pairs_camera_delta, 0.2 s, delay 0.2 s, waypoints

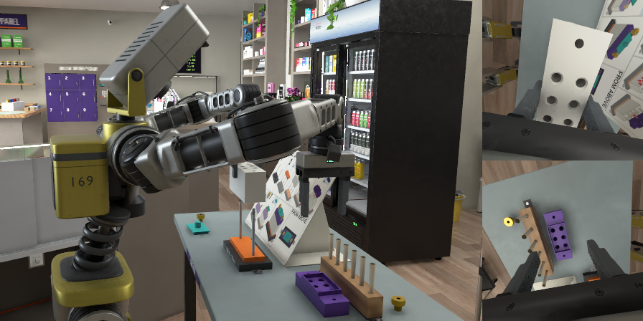R 171 103 982, -1 99 16, -97 3 -24, 72. L 15 34 1281, -1 99 16, 97 -3 25, 56. Base. Camera 479, 1 -99 -16

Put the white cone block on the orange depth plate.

R: position x=-1 y=-1 z=+1 rotation rx=-0.1 ry=-0.4 rz=-0.1 | L: position x=+0 y=+7 z=-1 rotation rx=-0.2 ry=+0.1 rz=+0.0 grip=-10 | base forward=+0 left=+0 turn_left=+0.0
